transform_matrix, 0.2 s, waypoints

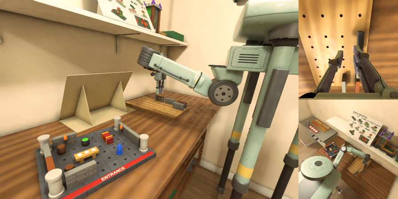R 636 -324 112, -1 1 -100, -19 -98 -1, 26. Base. Camera 254 662 355, 41 -87 -28, -90 -44 6
matrix: 0.983 -0.186 -0.007 0.636 -0.186 -0.983 0.007 -0.324 -0.008 -0.006 -1.000 0.112; gripper: 0.026
base: 0.000 0.000 0.000

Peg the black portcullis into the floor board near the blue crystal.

matrix: 0.984 -0.177 -0.003 0.641 -0.177 -0.984 0.000 -0.355 -0.003 0.001 -1.000 0.107
